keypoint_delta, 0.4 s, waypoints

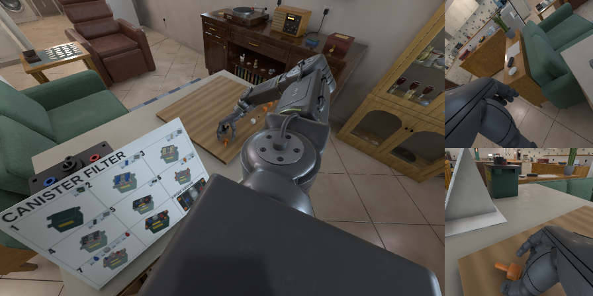R 16 538 479, -4 79 -62, -100 0 6, 27, tips 13 12 104, 13 66 105, 5 36 62, -9 34 56, -18 33 50. L -522 161 -83, 0 100 0, 89 0 -45, 81, tips 13 10 103, 18 -89 104, 3 -90 105, -11 -90 102, -24 -88 86. Base. Head -63 52. Camera 1405, 0 78 62, 100 0 0

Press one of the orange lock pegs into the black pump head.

R503506500496500499496500502t500499500i500500500m500500500r500500500l500500500 L500500500 B500500500 E501500
